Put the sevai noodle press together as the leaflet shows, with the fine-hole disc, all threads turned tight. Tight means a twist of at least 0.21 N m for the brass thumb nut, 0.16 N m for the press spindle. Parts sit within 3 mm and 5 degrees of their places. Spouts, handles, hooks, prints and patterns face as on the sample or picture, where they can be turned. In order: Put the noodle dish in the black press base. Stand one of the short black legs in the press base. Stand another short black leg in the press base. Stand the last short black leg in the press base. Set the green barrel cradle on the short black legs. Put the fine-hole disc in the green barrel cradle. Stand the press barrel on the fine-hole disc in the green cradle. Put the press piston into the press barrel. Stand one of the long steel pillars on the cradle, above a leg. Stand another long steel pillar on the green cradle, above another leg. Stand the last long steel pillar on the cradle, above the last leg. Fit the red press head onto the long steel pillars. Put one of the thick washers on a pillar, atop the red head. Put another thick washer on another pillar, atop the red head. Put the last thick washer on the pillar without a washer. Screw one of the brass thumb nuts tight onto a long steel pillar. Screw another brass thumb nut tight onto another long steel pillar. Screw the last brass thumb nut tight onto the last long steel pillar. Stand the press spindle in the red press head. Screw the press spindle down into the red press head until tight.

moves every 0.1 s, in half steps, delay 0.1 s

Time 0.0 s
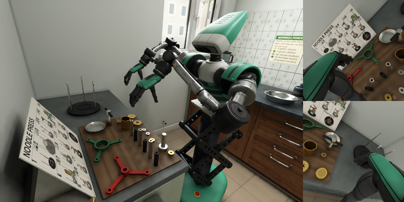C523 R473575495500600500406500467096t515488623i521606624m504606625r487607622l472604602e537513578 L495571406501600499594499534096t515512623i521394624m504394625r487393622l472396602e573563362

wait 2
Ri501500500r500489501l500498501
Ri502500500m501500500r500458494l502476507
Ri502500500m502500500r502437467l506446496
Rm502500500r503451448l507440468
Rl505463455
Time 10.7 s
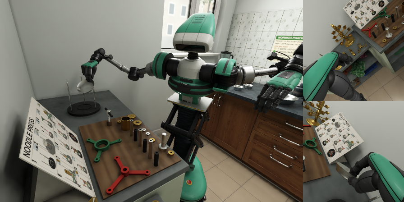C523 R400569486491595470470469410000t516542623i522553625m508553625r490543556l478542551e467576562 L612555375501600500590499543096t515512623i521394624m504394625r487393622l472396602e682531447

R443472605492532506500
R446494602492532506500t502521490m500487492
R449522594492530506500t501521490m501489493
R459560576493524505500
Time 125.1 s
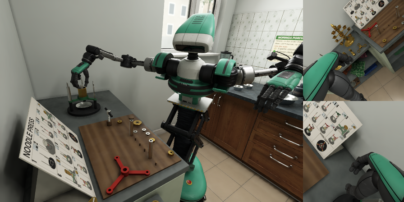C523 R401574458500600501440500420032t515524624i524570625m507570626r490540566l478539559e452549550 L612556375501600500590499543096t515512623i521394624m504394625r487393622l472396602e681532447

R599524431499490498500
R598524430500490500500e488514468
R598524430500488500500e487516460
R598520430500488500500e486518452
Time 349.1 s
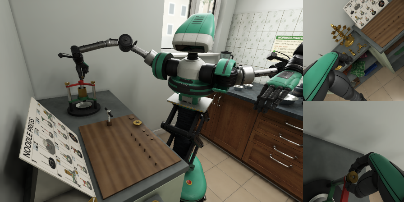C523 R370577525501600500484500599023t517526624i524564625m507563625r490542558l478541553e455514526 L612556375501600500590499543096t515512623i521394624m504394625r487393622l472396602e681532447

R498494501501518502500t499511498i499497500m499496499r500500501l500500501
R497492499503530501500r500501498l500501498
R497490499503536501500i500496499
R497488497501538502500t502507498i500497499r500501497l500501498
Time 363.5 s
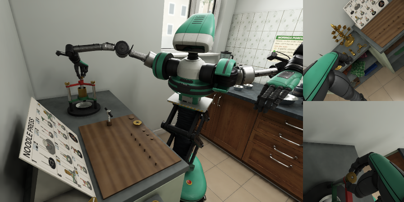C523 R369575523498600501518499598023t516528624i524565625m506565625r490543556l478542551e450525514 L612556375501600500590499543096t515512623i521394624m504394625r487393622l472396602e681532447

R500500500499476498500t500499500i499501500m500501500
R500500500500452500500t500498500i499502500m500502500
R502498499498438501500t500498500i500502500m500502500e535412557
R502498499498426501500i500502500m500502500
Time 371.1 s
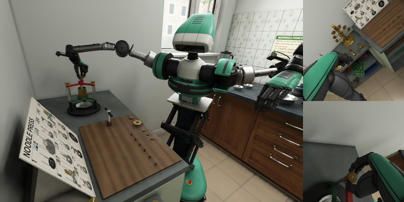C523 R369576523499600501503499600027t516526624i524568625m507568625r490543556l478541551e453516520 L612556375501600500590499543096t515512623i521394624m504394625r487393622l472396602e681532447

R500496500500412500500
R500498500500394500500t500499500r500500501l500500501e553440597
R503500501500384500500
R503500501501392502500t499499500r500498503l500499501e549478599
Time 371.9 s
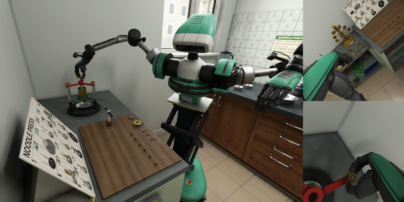C523 R370575524499600500410499543031t516524624i524570625m507570625r490541561l478539555e468505550 L612556375501600500590499543096t515512623i521394624m504394625r487393622l472396602e681532447

R500498500500462500500r500500502
R501498502500462500500r500500502l500500502
R501500502500462500500r500500502e508514529
R499500503500462500500
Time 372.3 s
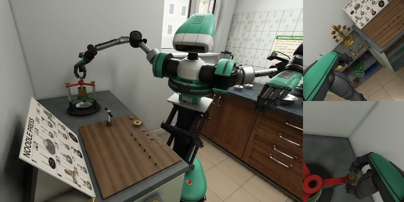C523 R370575525499600501402499517032t515524624i524570625m507571625r490541564l478539559e470508557 L612556375501600500590499543096t515512623i521394624m504394625r487393622l472396602e681532447

R498500501500462500500r500500501
R500500500500460500500r500499501
R500500500500460500500
R501500502500454500500
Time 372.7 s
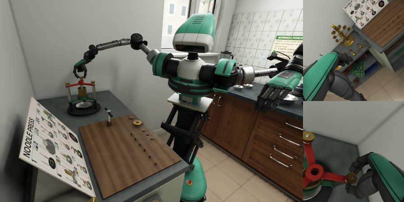C523 R370576525499600501400499494032t515524624i524570625m507571625r490541565l478539559e470512561 L612556375501600500590499543096t515512623i521394624m504394625r487393622l472396602e681532447

R501500502500436500500
R501500502500414500500
R498500501500400500500
R496500502500392500500i499499500
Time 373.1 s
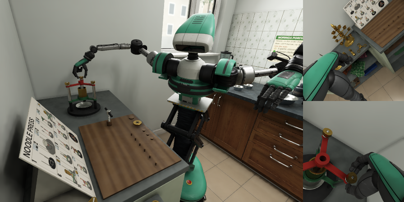C523 R370576525500600501416500446032t515524624i524570625m507571625r490540566l478539559e467529567 L612556375501600500590499543096t515512623i521394624m504394625r487393622l472396602e681532447

R498500501501408502500t500504500i499495500m500496500
R500500500501432502500i500495500
R500498500501452502500t500504500i500496500m500496500
R501498502500460500500t500501500i500499500m499500500
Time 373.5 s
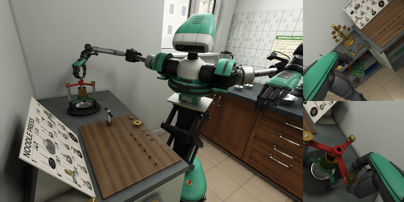C523 R370577525499600501458500409026t516526624i524566625m507567625r490540566l478539559e457542558 L612556375501600500590499543096t515512623i521394624m504394625r487393622l472396602e681532447

R500502504502464499500t500510498i499496499m499497499r500501498l501500499
R498504505502468499500t501518494i499492497m499493497r500500497l501500497
R500502500502474499500t501517494i499491497m500492497r500500497
R501500497t500516495i499490497m500492497r500500497l501500497
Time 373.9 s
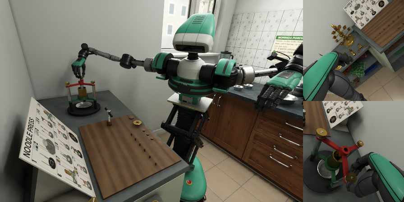C523 R370577525500600499482499402021t517529624i524565625m506566624r490540564l479539558e450548544 L612556375501600500590499543096t515512623i521394624m504394625r487393622l472396602e681532447

R500500500504502500500r500500497
R500500504503518501500t500518495m500493498r500500497l501501498
R499498503503530501500i499492498r500501497l500500498
R498498501503536501500
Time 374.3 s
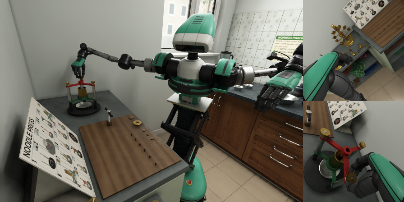C523 R370577525500600500479500402021t515529624i524564625m506565624r490540560l479540555e452549550 L612556375501600500590499543096t515512623i521394624m504394625r487393622l472396602e681532447

R497498499502538499500t502515496i499493498m500493498r500501497l500500498
R499500498500538500500t502514496
R499500498500544500500t502513497i499494499m500494498r500501498l500501498
R500500500500568500500t502508498i499497499m500497499
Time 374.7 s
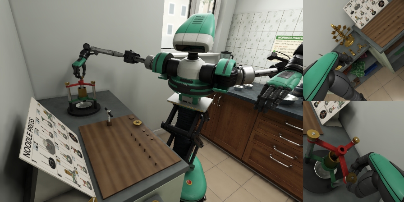C523 R370576525500600501458501409021t515528624i524564625m506565625r490541557l479540553e458539559 L612556375501600500590499543096t515512623i521394624m504394625r487393622l472396602e681532447

R500500500500590500500r500501499l500501499
R503500501498584501500t502508498i499498499m500498499r499501499l500501499
R502500499498560501500l500501500
R500502500500544500500t502510498i499495499m500495499l500501500
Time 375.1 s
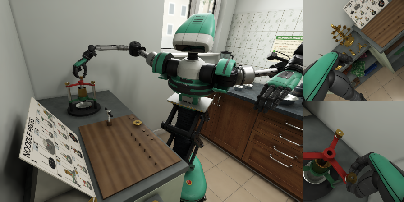C523 R370576525500600501419500442022t515528624i524565625m506566625r490542556l478541551e468524566 L612556375501600500590499543096t515512623i521394624m504394625r487393622l472396602e681532447

R500500500500540500500t502512497i499493499m500493498r500501500
R500500500500540500500t502509498i499495499m500495499
R500500500500540500500t502510498m500494498
R500500500500538500500i499494498
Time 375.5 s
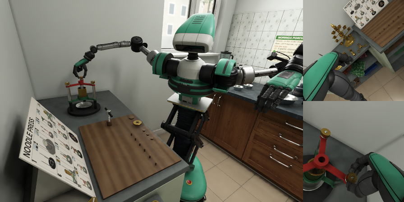C523 R370576525499600501404499471022t516529624i524564625m506566625r490543556l478542551e471513562 L612556375501600500590499543096t515512623i521394624m504394625r487393622l472396602e681532447

R500502500500536500500
R500502500500526500500e502468469
Rt501509498i499495499
Rt501508498m499495499
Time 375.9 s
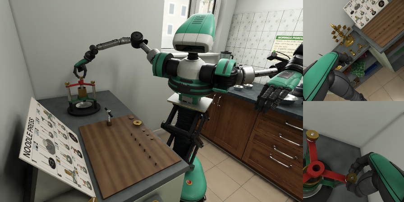C523 R369575525499600501400499491022t516529624i524564625m507566625r490543556l478542551e471507557 L612556375501600500590499543096t515512623i521394624m504394625r487393622l472396602e681532447

hold
Ri499496499
R500502500500506500500t501507498m500496498
R500502500500522500500
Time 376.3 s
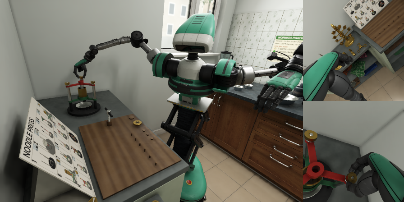C523 R369575525499600501400499491022t516529624i524565625m506566625r490543556l478542551e471507557 L612556375501600500590499543096t515512623i521394624m504394625r487393622l472396602e681532447

R500502500500534500500t501506499
R500502500500538500500t501508498i499495499m500495499
R502502499499538498500t502510498
R501502502499540498500e493484464
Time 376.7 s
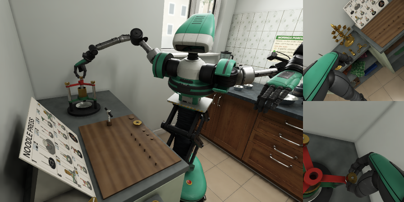C523 R369575525498600501401498510022t516529624i524564625m506566625r490543556l478542551e471503551 L612556375501600500590499543096t515512623i521394624m504394625r487393622l472396602e681532447

R500502500502540499500t502509498m500494498e490494472
R500502500502540499500t501507498e488502481
R500502500500538500500m500495498
R502502499500540500500t500506498e486504478
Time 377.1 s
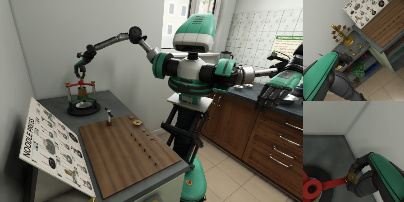C523 R369575524498600501408498539022t516529624i524565626m506566625r490543556l478542551e468501544 L612556375501600500590499543096t515512623i521394624m504394625r487393622l472396602e681532447

R502500499500552500500i499496499m500496499e479512472
R500500500499582498500t501508498i499495498
R500500500499606498500t501509498i499494498m500494498
R500502500500616500500t501510498
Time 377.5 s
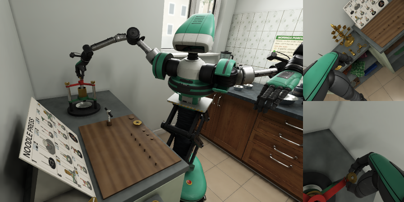C523 R369575524498600500434499575022t516529624i524565625m506566625r490543556l478542551e462504533 L612556375501600500590499543096t515512623i521394624m504394625r487393622l472396602e681532447

R501502497500604500500t501511497i499494498
R502502499499576498500
R502502499499552498500
R503500501499540498500m499493498
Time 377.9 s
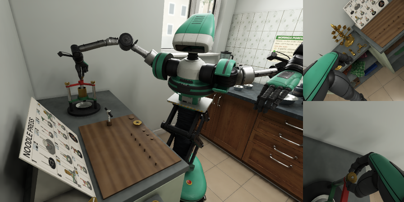C523 R369575523498600501488499599021t517529624i524565625m506566625r490543556l478542551e455513522 L611556375501600500590499543096t515512623i521394624m504394625r487393622l472396602e681532447

R502500499500538500500
R500502500500538500500t499511497i499492498
R502502499500530500500t499506499i499496499m500497499
Rt500501500i500499500m501500500
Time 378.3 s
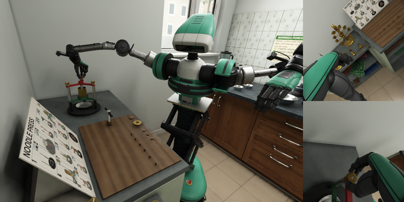C523 R369575523498600501518499598021t517529624i524565625m506566625r490543556l478542551e449526513 L612556375501600500590499543096t515512623i521394624m504394625r487393622l472396602e681532447

R502500499499490498500t500499500i500501500m500501500
R500500500499464498500t500499500i500502500m500502500e521438528
R500500500500444500500t500498500i500502500m500502500
R502498499500434500500t500498500i500502500m500502500
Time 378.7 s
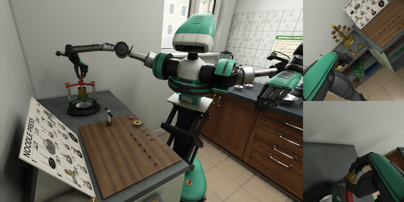C523 R369576523499600501513499599025t518528624i524567625m506567625r490543556l478542551e451523515 L612556375501600500590499543096t515512623i521394624m504394625r487393622l472396602e681532447

R502498499500418500500
R500498500498400501500e552430586
R501498502498386501500
R503498501500386500500t500499500
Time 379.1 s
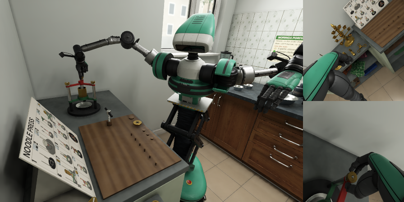C523 R369575524499600500450499587029t517526624i524569625m506570625r490543556l478542551e462505534 L612556375501600500590499543096t515512623i521394624m504394625r487393622l472396602e681532447

R502498499501406502500t499498500r500500503l500500503e539488586
R500500500501436502500t498498500i500501500r500498506l501498505
R500500500500456500500m500501500r500499504l500499503
R500500500500462500500r500497504l501498503
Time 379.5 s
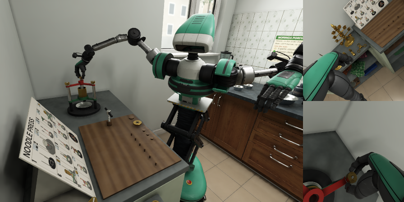C523 R370575524499600501411498545031t516524624i524570625m506570625r490542560l478540555e468504547 L612555375501600500590499543096t515512623i521394624m504394625r487393622l472396602e681532447

R500498500500462500500r500498503l501499503
R501500502500462500500r500499503l501499503
R501500502500462500500r500500502
R499500503498462501500r500500502l500500502
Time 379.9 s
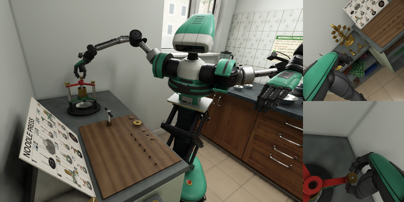C523 R370576524499600501402499520032t516524624i524570625m506570625r490540564l479539558e470507555 L612556375501600500590499543096t515512623i521394624m504394625r487393622l472396602e681532447

R498500501498462501500
R500500500500462500500
R500498500500460500500
R501500502500460500500
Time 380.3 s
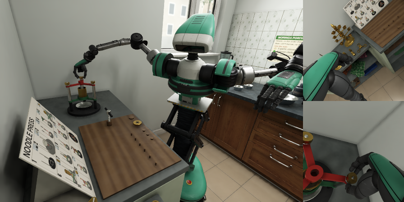C523 R370576525499600501400499494032t516524624i524570625m506570625r490540566l478539560e470513562 L612556375501600500590499543096t515512623i521394624m504394625r487393622l472396602e681532447

R501498502500462500500
R501500502500462500500
R501500502500462500500
R500500500500460500500
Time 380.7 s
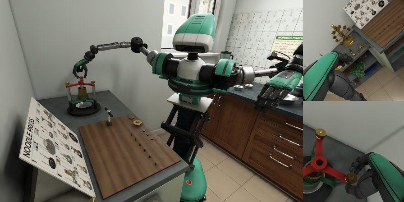C523 R370576525499600500405499467032t516524624i524570625m506570625r490540566l478539560e470521567 L612556375501600500590499543096t515512623i521394624m504394625r487393622l472396602e681532447

R500500500500460500500
R500500500500458500500
R499500503502440499500
R498498501502414499500i500499500
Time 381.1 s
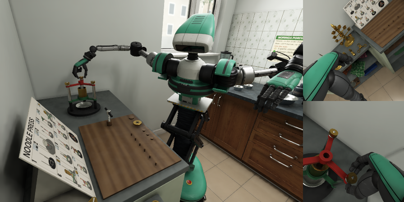C523 R370576525499600500418500442032t516524624i524570625m506570625r490540566l478539560e467530567 L612556375501600500590499543096t515512623i521394624m504394625r487393622l472396602e681532447

R497500499500412500500t499504500i500495500m500496500
R497502499498434501500
R500500500501454502500i500496500m500496500
R501496502501460502500t500501500i499499500m501500500
